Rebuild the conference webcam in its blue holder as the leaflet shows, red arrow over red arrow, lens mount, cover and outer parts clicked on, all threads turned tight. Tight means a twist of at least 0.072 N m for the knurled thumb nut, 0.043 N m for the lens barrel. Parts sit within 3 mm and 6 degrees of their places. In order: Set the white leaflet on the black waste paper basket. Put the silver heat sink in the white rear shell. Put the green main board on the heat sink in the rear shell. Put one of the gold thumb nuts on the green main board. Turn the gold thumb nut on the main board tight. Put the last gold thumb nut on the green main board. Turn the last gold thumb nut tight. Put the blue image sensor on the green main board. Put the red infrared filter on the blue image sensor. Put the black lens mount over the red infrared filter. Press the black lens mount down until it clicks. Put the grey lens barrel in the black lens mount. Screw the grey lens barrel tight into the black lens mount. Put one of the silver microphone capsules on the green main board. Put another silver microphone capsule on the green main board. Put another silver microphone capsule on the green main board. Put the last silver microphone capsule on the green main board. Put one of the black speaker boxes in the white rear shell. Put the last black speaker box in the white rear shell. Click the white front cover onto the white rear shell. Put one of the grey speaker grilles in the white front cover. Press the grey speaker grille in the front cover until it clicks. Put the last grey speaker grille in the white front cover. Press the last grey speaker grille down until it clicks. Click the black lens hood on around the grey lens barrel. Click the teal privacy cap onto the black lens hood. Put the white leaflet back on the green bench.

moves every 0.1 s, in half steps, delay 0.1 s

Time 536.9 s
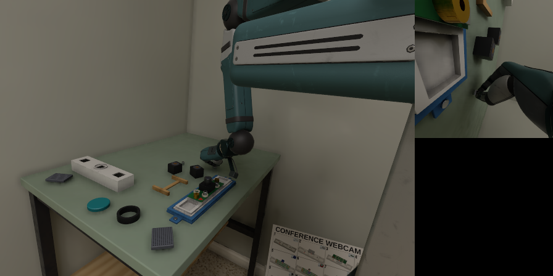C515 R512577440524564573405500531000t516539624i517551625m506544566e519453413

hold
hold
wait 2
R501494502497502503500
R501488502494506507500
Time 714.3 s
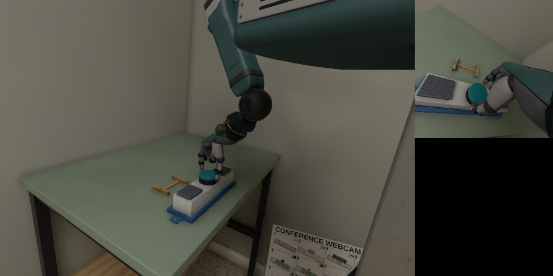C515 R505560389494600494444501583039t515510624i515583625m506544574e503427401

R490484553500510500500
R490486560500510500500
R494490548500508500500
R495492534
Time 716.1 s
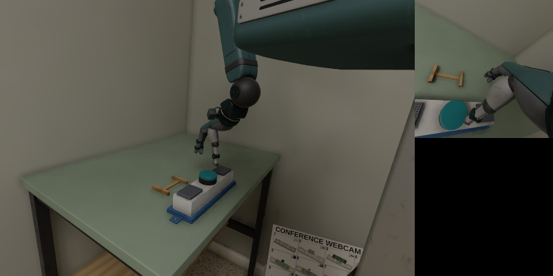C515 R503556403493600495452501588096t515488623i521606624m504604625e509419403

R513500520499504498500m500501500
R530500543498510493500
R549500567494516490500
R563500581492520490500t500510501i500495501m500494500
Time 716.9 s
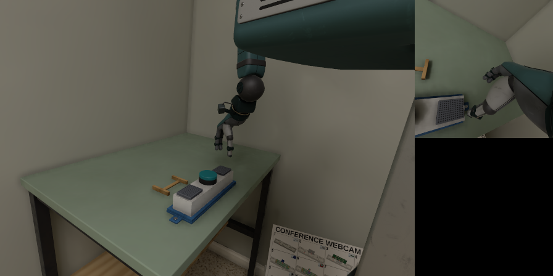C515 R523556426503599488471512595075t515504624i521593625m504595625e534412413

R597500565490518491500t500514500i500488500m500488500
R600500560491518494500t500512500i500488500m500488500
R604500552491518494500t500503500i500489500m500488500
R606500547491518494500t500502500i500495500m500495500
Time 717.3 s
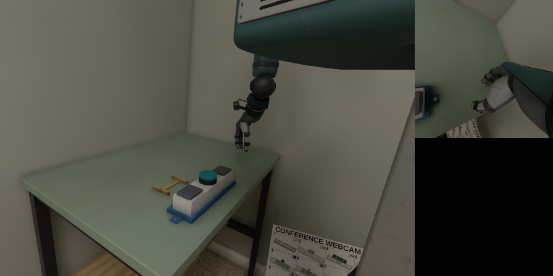C515 R540556438506598481483520597048t515518624i521580625m504582625e546411415

R609500541491516496500t500502500i500496500m500495500
R611500534489516495500t500503500i500497500m500499500
R613500528490516497500t501515497i500489498m500495499
R614498522490516497500t501505499i500496499m500498499
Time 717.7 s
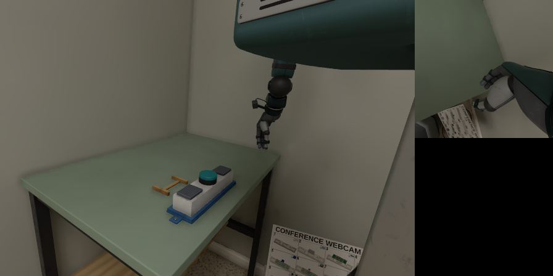C515 R562556446506596472496528596038t515521624i521573625m504574625e563411416

R616498514490516497500t500497500i500502500m500499500
R616502508490516499500
R614510499490514499500
R612520492492514500500t500498501
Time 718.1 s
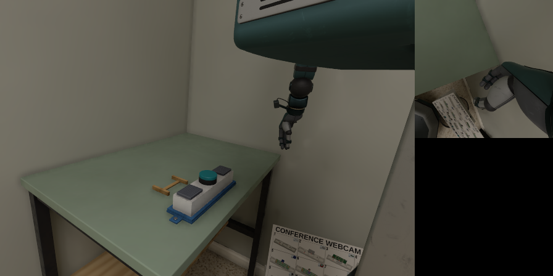C515 R589556450503593463510536593035t515522624i521572625m504573625e582414413

R604536482492514500500
R595552471492512500500
R584566464494512500500
R577574460493512502500
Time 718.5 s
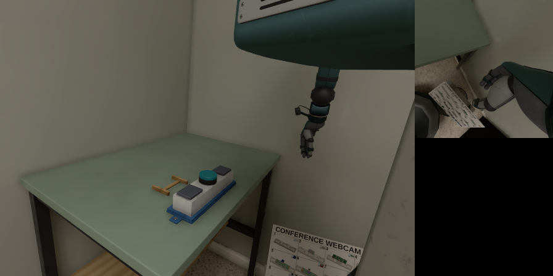C515 R608563446499591458518542589036t515521625i521572625m504573625e593422411

R573576459493512502500
R571574459496510501500
R566566462496510501500
R556558467496508501500
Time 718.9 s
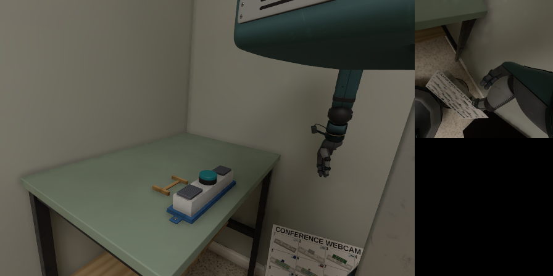C515 R625581436492588453525547584036t515521625i521572625m504573625e607442405

R542544476498506501500
R527528484498504499500
R515512491500502500500
hold
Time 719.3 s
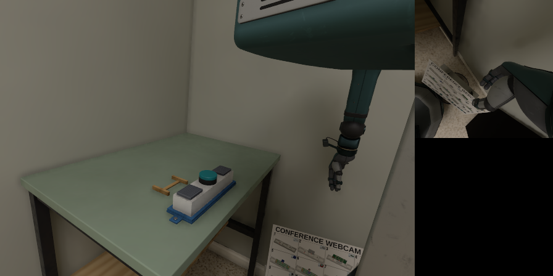C515 R633589431489587451528550582036t515521625i521572625m504573625e610450402

R500500500
hold
hold
R500506500e500506500
R500518500e500518500
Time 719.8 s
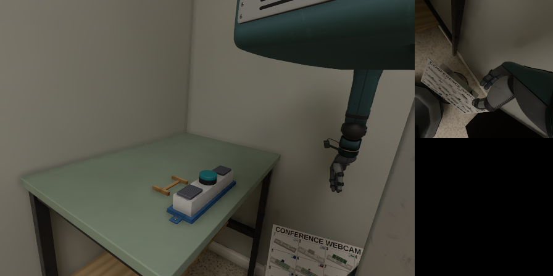C515 R634590431489587451528549582036t515521625i521572625m504573625e610450402

R500530500e500530500
R500540500e500540500
R500550500e500550500
R500556500e498556499
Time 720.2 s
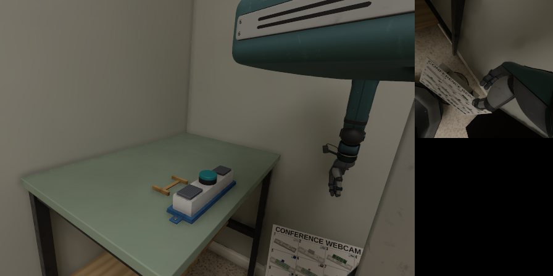C515 R634596431489587451528549582036t515521625i521572625m504573625e610456402

R500548500e500550500
R500542500e500542500
R500540500e500540500
R498542499e500542500
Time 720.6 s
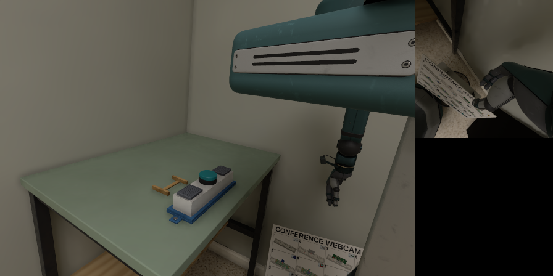C515 R634608431489587451528549582036t515521625i521572625m504573625e610470402

R500538500e500538500
R500536500e500536500
R500536500e500536500
R500538500e500538500
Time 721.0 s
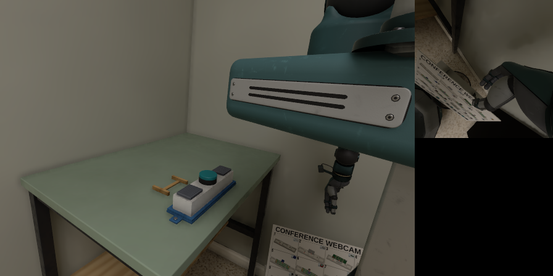C515 R634616431489587451529549582036t515521625i521572625m504573625e610478402

R500536500e500536500
R500534500e500534500
R500534500e500534500
R500536500e500536500
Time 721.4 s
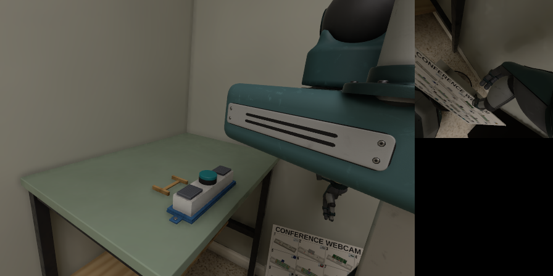C515 R634623431489587451528549582036t515521625i521572625m504573625e610484402

R500532500e502532501
R500522500e501522502
R500510500
hold
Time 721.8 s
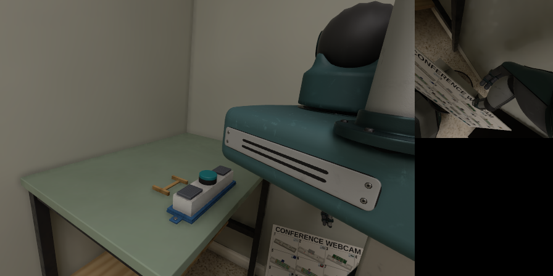C515 R634630431489587451528549582036t515521625i521572625m504573625e610490402

hold
hold
hold
R498514499
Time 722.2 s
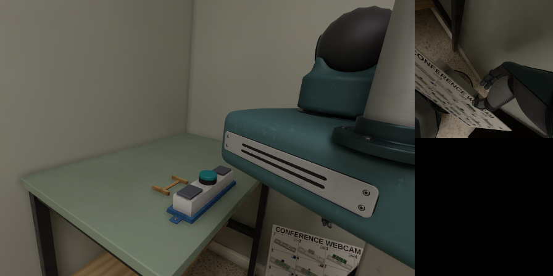C515 R634630431489587451528549582036t515521625i521572625m504573625e610491402

R498526499
R500526500
R500518500
R500508500
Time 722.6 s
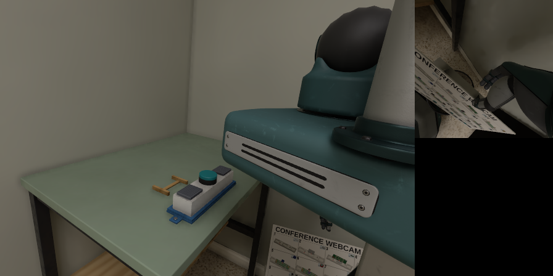C515 R633635431489587451528550582036t515521625i521572625m504573625e610496402

hold
hold
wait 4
R495520486
R491542471
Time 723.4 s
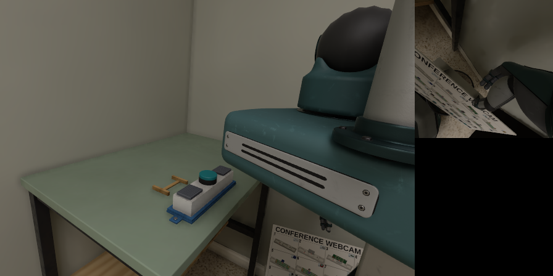C515 R633637430489587451528549582036t515521625i521572625m504573625e610497401

R490552466500502500500
R492552469t500505500i500496500m500496500
R492544475
R494532482i500496500m500496500
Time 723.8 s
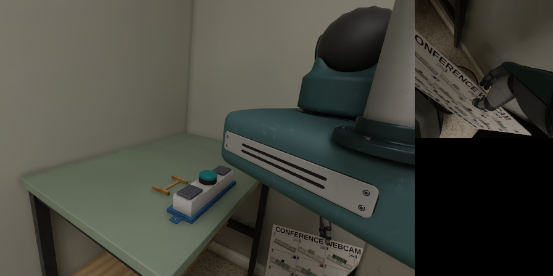C515 R631646424489587451529550582032t515523625i521570625m504571625e610504399

R498516493t501509498i500496499
R499504498t500501499i500501500m500501500
Rt500509498i500495499m500497499
Rt499501501i500498501m500496500
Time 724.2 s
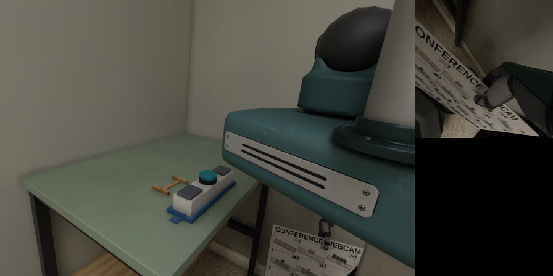C515 R631649423489587451529550582023t516530623i521567625m504568625e610508398

hold
Rt500500501i500498501m500497501
Rt500503500i500495500m500496500
Rt500504500i500494500m500495500
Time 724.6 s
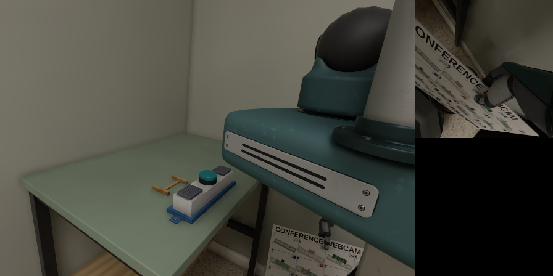C515 R631649423489587451529550582018t515531624i521564626m504564625e610508398

Rt500504500i500494500m500495500
Rt500504500i500494500m500495500
Rt500504500i500494500m500495500
Rt500504500i500494500m500495500
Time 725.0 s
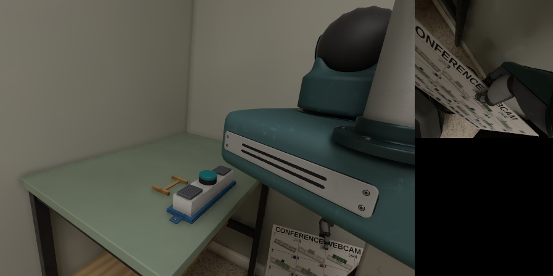C515 R631649423489587451529550582006t515536624i521556626m504558625e610508398

Rt500504500i500495500m500495500
Rt500504500i500498499m500495500
Rt501513495i499489495m500497498
Rt503526487i498481490m500493495
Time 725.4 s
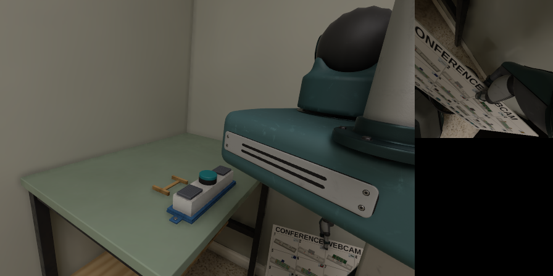C515 R631649423489587451529550582000t515538625i521552626m504553626e610508398

Rt505537479i498476486m501490493
hold
R499498498t504536480i496475486m501489494
R494492484
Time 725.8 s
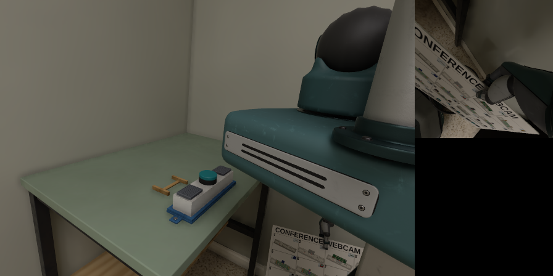C515 R631649422489587451529549582000t516541624i521552625m506553624e610508398

R489486470500502500500
R487482463500504500500
R487478463500504500500
R493460473
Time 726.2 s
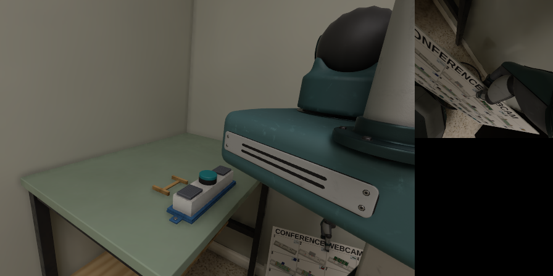C515 R628647416489587452531549581000t516540624i521552625m507553624e612503398

R497440487
R499416496
R501398498
R502388501498502501500
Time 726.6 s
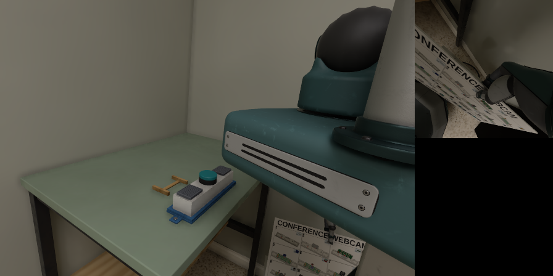C515 R627632414489587452532548582000t516540624i521552625m507553624e614489399

R500388500
R500388500t506536480m498489495
R500388500
R502388501
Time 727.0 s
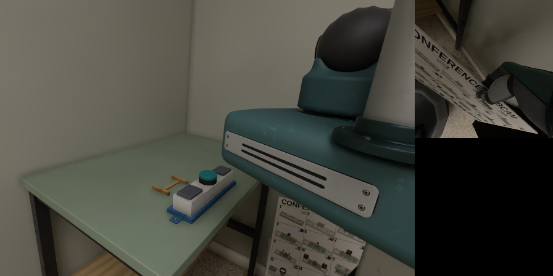C515 R627608414488587453532549581000t516540624i521552625m505553624e613466398

R502388501
R501388498
R501388498
R502388501
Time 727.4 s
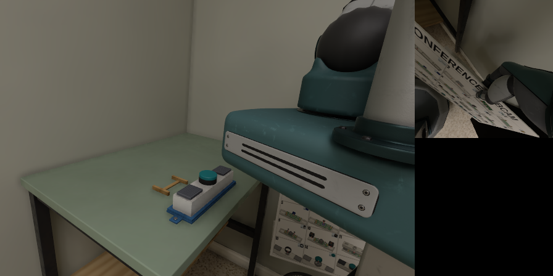C515 R627584414488587452532549581000t516540624i521552625m504552624e608444392

R502388501
R502388501
R502388501
R502388501
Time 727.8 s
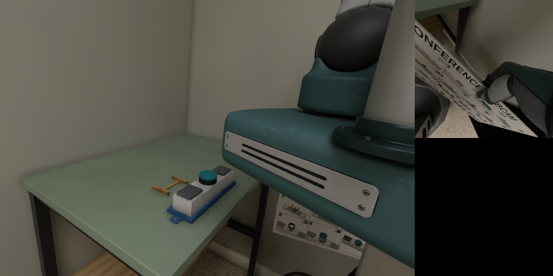C515 R627560414488587452532549581000t516540624i521552625m504552625e600425383

R502388501
R502388501
R502386501
R502386501
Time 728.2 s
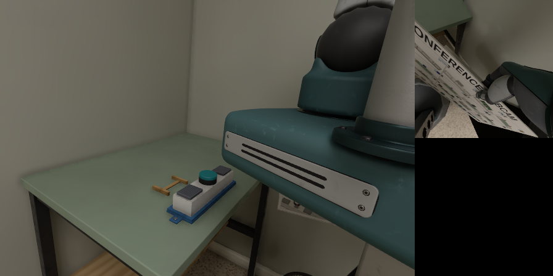C515 R627533414488587452532549581000t516540624i521552625m504552625e586409369

R501388502
R501388502
R501388502
R499394502
